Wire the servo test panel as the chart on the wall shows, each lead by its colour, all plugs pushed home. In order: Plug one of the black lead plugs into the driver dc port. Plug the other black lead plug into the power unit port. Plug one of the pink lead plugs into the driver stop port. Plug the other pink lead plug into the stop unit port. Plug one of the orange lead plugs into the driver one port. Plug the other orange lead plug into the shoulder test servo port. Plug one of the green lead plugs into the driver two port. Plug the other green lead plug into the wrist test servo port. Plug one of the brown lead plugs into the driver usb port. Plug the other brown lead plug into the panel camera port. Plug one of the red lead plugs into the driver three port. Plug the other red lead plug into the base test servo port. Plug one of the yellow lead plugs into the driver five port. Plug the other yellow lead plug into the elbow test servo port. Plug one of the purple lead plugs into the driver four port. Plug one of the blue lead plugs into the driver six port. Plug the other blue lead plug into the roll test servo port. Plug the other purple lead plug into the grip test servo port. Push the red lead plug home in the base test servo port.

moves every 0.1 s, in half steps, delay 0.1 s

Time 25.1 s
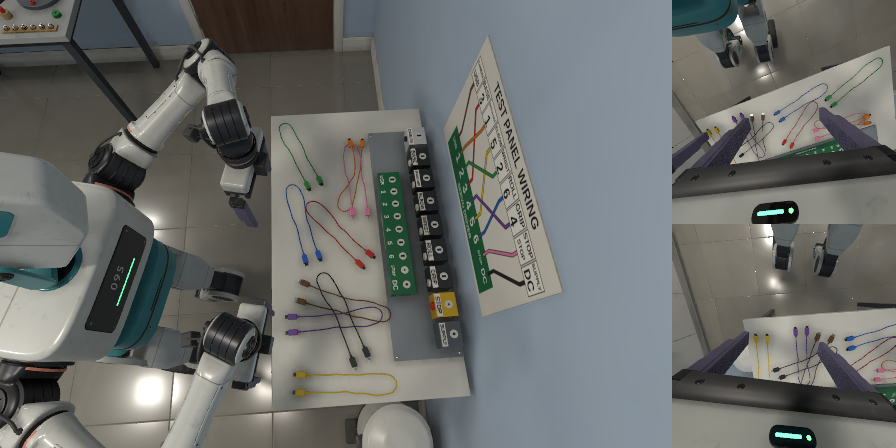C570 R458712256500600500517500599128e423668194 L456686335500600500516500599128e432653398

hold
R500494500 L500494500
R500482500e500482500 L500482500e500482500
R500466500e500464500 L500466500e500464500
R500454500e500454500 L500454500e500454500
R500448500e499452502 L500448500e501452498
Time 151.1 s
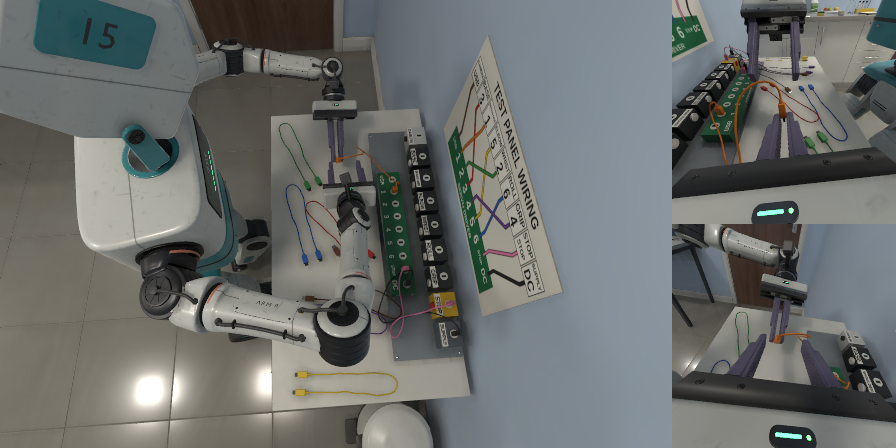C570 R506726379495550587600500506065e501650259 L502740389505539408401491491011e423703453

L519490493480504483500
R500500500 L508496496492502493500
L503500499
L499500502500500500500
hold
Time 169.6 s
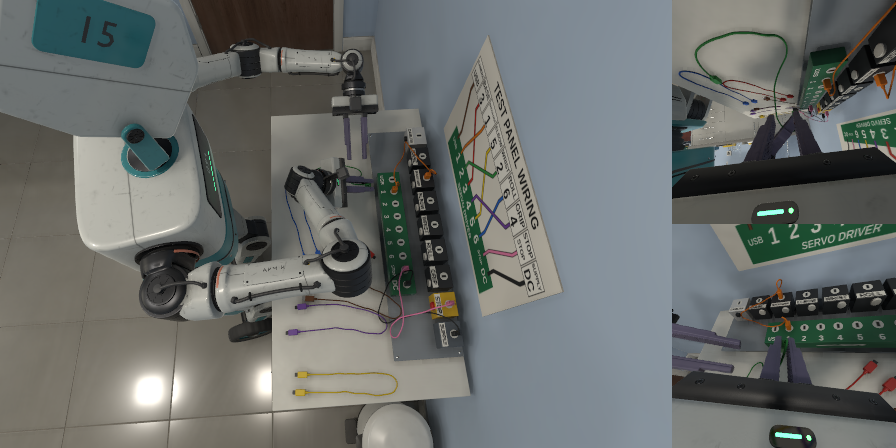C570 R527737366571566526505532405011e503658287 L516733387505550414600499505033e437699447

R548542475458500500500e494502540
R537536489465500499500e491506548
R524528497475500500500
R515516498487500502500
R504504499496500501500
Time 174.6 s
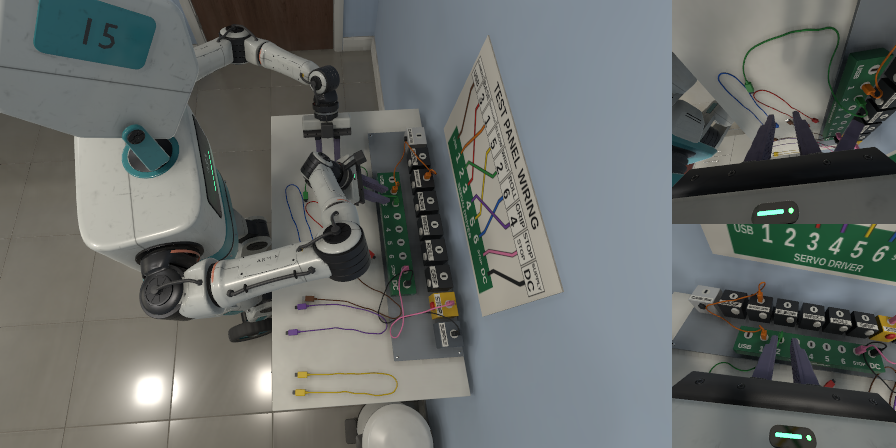C570 R535736357570571506508500400024e501649290 L493737374504585447600499505033e432692455

R478472416500482500540 L437534472549500503500
R479476414499482502540e485466393 L452548481549500505500
R481480421497484501538e479470399 L466554489545500504500
R484484443498488499500e481484425 L478544495533500502500
R490490463500494500500e486492452 L486528498520500502500
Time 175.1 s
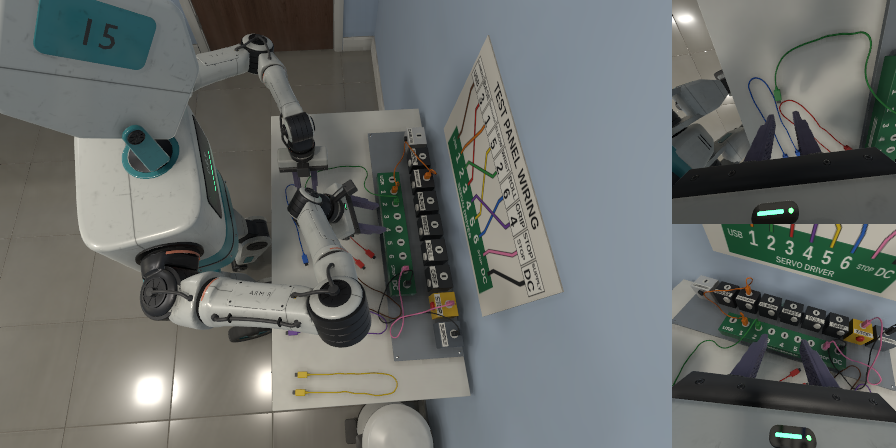C570 R528727336569571517523500403065e499640263 L478748367501600490600500505033e448691442

R495496482500498500500 L494514500510500501500
hold
R500500500
hold
hold
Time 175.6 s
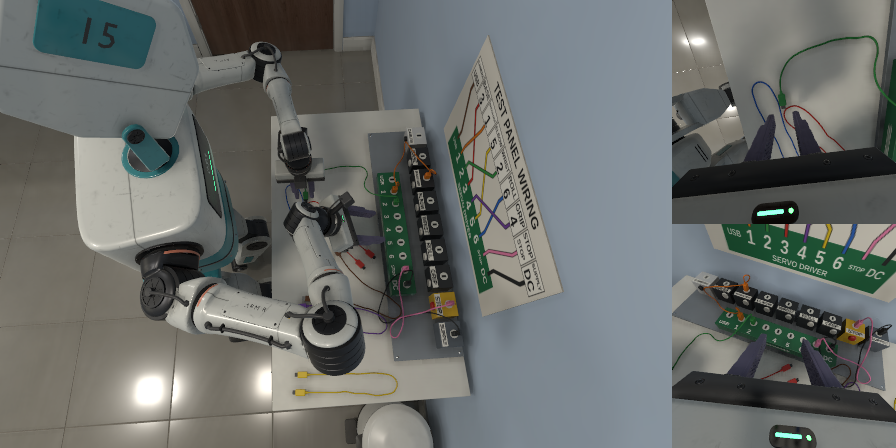C570 R527726331568571519527500404065e497639256 L476752367500600500600500505033e452691438

hold
L499520504500500500497
L500542508
L499554510
L501556511
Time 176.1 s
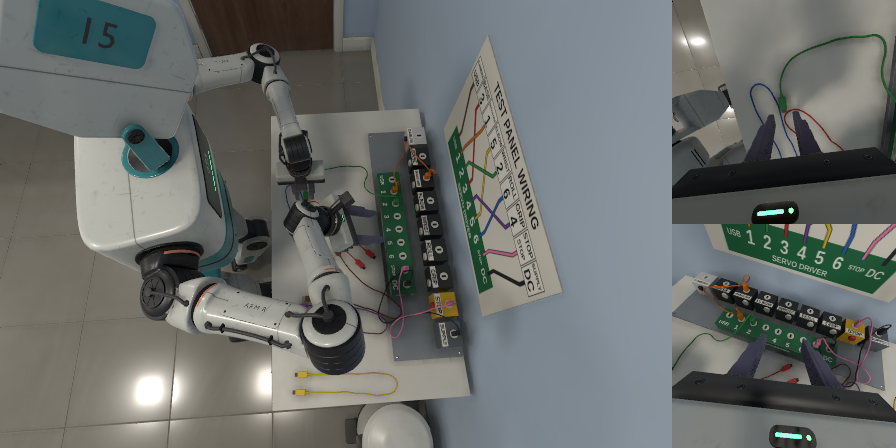C570 R527726331568571519526500404065e497639256 L476758368500600500600500505033e450693438

L500544506
L499530502
L500514500
hold
hold
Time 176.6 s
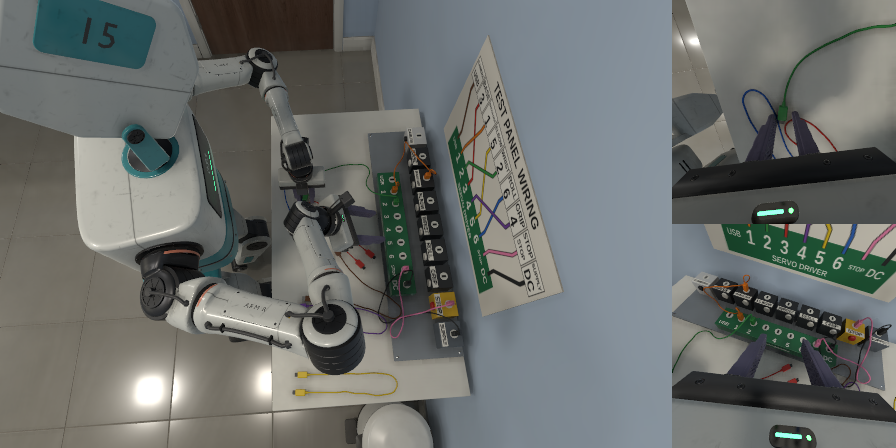C570 R527726331568571519526500404065e497639256 L476766369500600500600500505030e447698439

hold
hold
L500494500500500500503
L500484500
L501470498
L501460496
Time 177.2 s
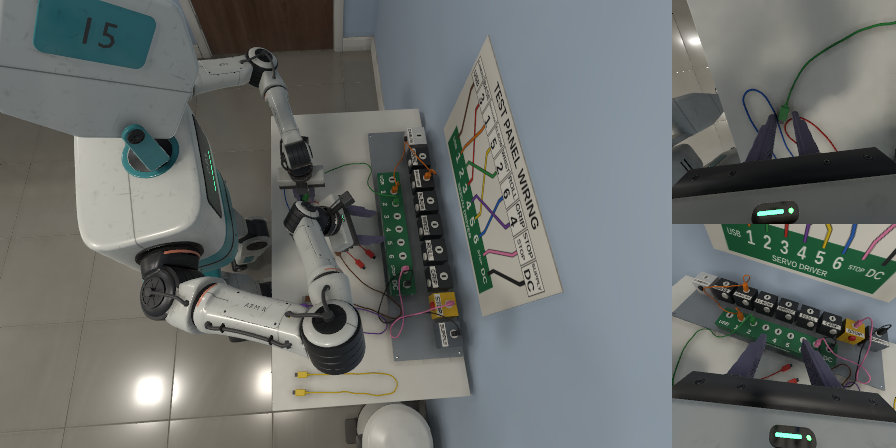C570 R527726331568571519526500404065e497639256 L476765369500600500600500505030e448697439

L500452492
L499452491
L500464494
L501478496
L501490496
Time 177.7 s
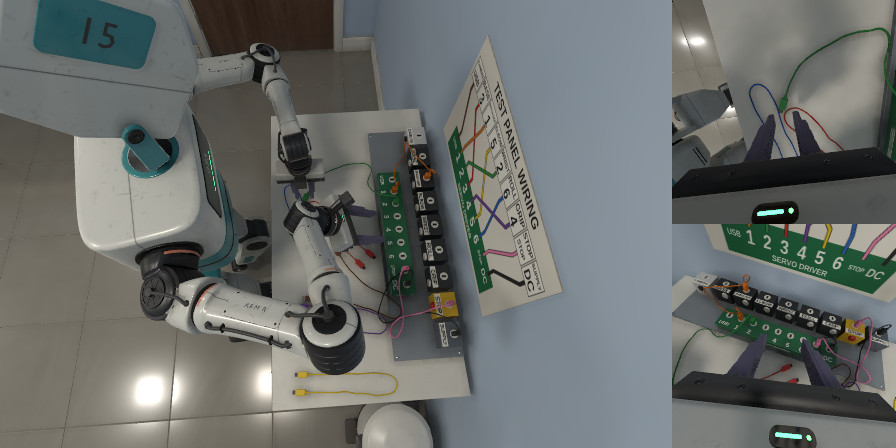C570 R527726331568571519526500404065e497639256 L476753367501600500600499505033e451693438

L501496498
hold
hold
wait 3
L497512501500514500489
L497524503500530500500
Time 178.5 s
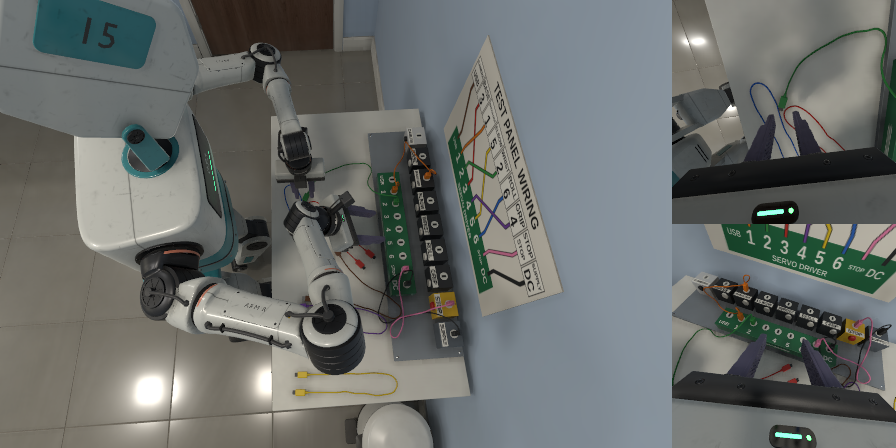C570 R527726331568571519526500404065e497639256 L476752367500600500600500505033e451692438

L494538505500548500500
L492548504499556502500
L494548505500544500500
L497540503500524500500
L499528502500510500500
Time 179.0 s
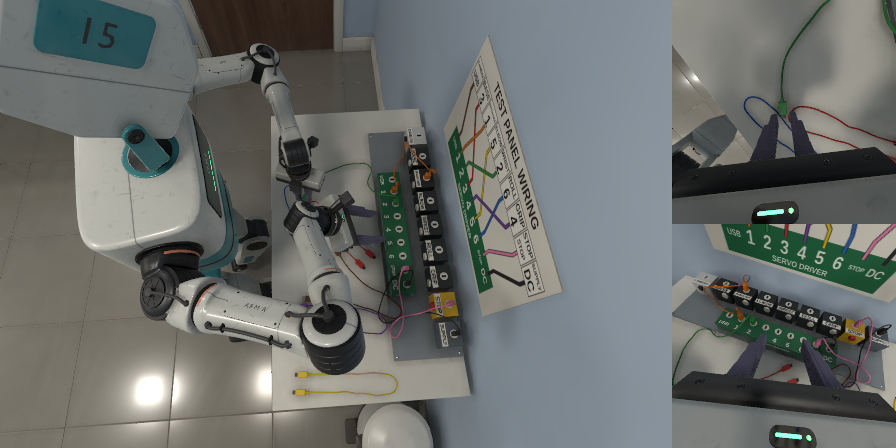C570 R527726331568571519526500404065e497639256 L475762368500600500594500466022e449694439

L500518500
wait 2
L500502500
hold
L500502500500500500478
hold
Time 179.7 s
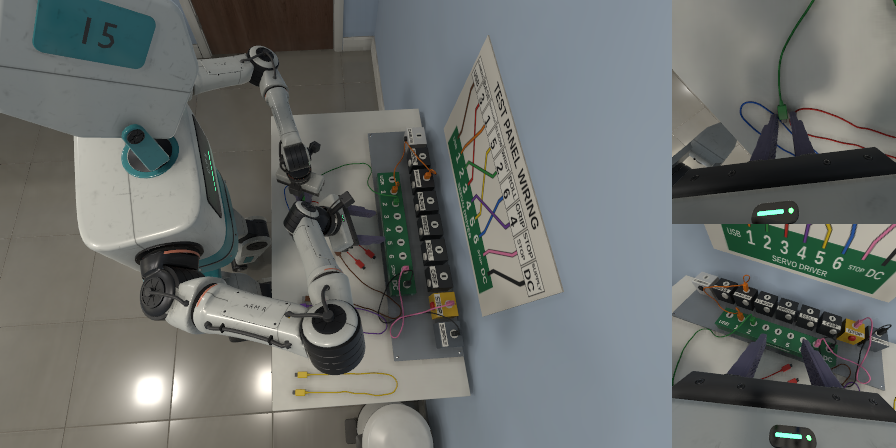C570 R527726331568571519526500404065e497639256 L475766368500600500593500462022e449696439

hold
hold
hold
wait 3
L498492499498502499500
L501480498496506499500
